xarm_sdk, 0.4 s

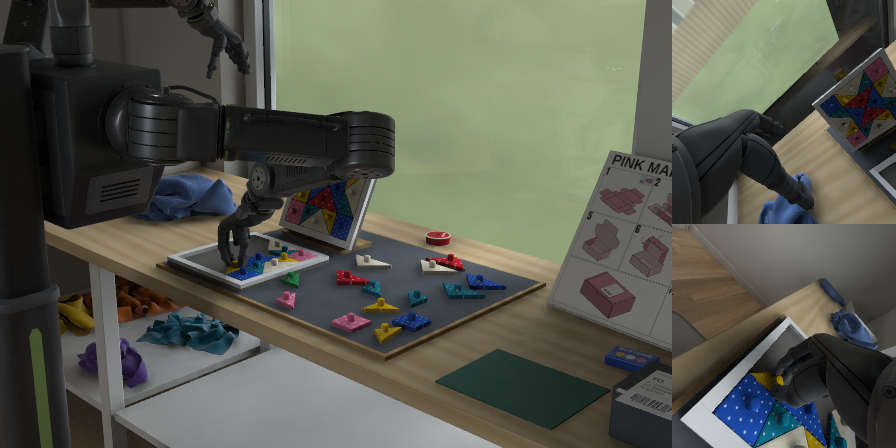R 353 -12 39, 0 0 -100, -10 99 0, 10, tips 12 26 104, 20 50 106, 5 49 105, -8 36 49, -18 35 44. L 529 209 364, 0 0 -100, -100 0 0, 81, tips 13 10 103, 18 -89 104, 3 -90 105, -11 -90 102, -24 -88 86. Base. Camera -681 -1322 624, 68 68 -29, 71 -71 0
right.set_servo_cartesian([353.1, -12.1, 39.3, -179.9, -0.1, -174.1])
right.set_gripper_position(110)
right.move_thumb(12.1, 26.0, 104.5)
right.move_index(20.0, 49.5, 105.6)
right.move_middle(5.3, 48.6, 105.5)
right.move_ring(-8.3, 35.7, 48.5)
right.move_little(-18.2, 34.8, 44.0)
left.set_servo_cartesian([528.9, 209.4, 364.1, 179.9, 0.0, -90.0])
left.set_gripper_position(850)
left.move_thumb(12.6, 10.3, 103.3)
left.move_index(17.7, -89.0, 104.3)
left.move_middle(3.3, -89.5, 105.2)
left.move_ring(-10.5, -90.1, 102.1)
left.move_little(-23.7, -87.9, 85.7)
base.move(0.0, 0.0, 0.0)

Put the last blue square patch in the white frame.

right.set_servo_cartesian([353.0, -12.0, 39.3, -179.9, -0.1, -174.0])
right.set_gripper_position(204)
right.move_thumb(12.0, 23.3, 104.5)
right.move_index(20.0, 55.5, 105.6)
right.move_middle(5.3, 55.6, 105.5)
right.move_ring(-8.3, 34.7, 52.5)
right.move_little(-18.2, 33.8, 46.0)
left.set_servo_cartesian([529.0, 209.3, 364.1, 179.9, 0.0, -90.0])
base.move(-0.2, 0.1, 0.0)
